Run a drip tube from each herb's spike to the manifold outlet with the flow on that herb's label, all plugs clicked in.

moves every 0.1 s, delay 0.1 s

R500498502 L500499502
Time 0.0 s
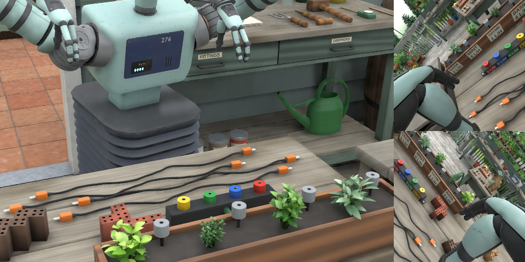C524 R432586541500600500553500415080t513490603i518589604m503590605e362561604 L522599583500600500447500585080t513510603i518411604m503410605e568562650

B501500494
B503500479
R500499501 B506500462
B507499451
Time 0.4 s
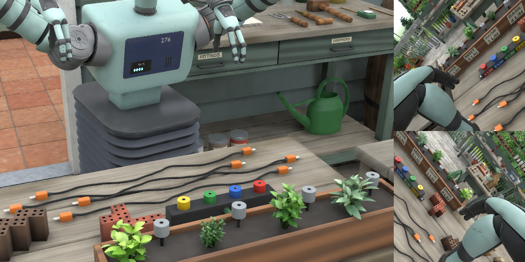C524 R426586542500600500550500413080t513490603i518589604m503590605e360561606 L518599580500600500450500587080t513510603i518411604m503410605e567562646

B507499451
B506499462
B503500480
L502498503
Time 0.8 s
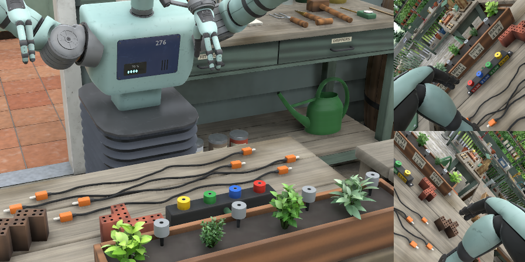C524 R410587543500600501538501408080t513490603i518589604m503590605e352561616 L506600569500600501462500592080t513510603i518411604m503410605e563562628

hold
hold
hold
hold
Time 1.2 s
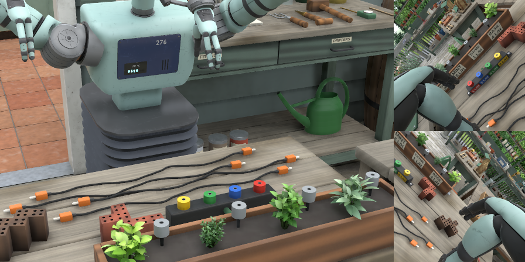C524 R410586544500600500538500407080t513490603i518589604m503590605e352561618 L506599570500600500462500593080t513510603i518411604m503410605e563562627

hold
L501498502
hold
hold
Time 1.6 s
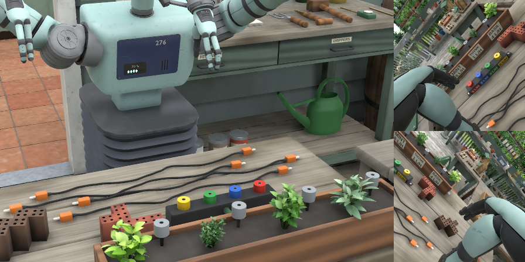C524 R410586543500600501538500407080t513490603i518589604m503590605e352561617 L506599569500600500462500593080t513510603i518411604m503410605e563562627

hold
hold
Li501500500
Lm501500500
Li502500500m502500500
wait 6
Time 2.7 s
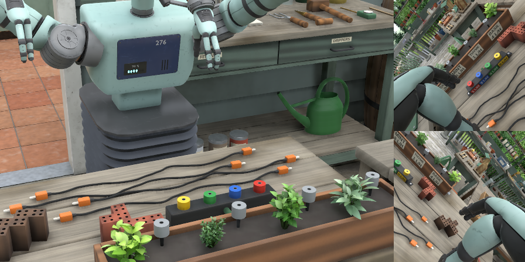C524 R410586543500600501538500407080t513490603i519589604m504590605e352561617 L506599569500600500462500593080t513510603i520411604m505410605e563562627

Ri501500500
Rm501500500
Ri502500500m502500500
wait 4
R494501502t500501500i500497501m500499500e495507497 L504503501500500499500t500499500i500503501m500501500
R487504503499500501500t500506501i500491501m500493500e490513498 L509508499t500494501i500509501m500507500
R478509504499500503500t500511501i500486501m500488500 L515516497501500497500t500489501i500514501m500512500
